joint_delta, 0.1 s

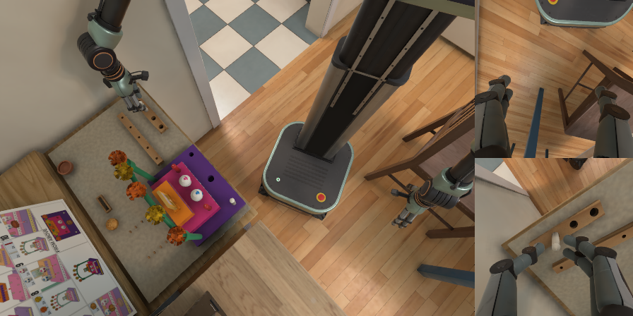R joints -23 54 62 69 -53 -66, 227 -640 863, 0 1 -100, 80 60 1, 28, tips 0 -23 146, 12 22 147, -12 21 146. L joints -7 6 28 -2 -24 2, 144 333 625, -3 12 -99, -100 1 4, 126, tips 0 75 145, 12 -74 147, -12 -74 147. Torso joints 930. Base. Camera 471 -112 1592, -25 -18 -95, -41 91 -7

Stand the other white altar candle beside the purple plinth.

R531474464477499478501t500500500i500501500m500501501 B500500500
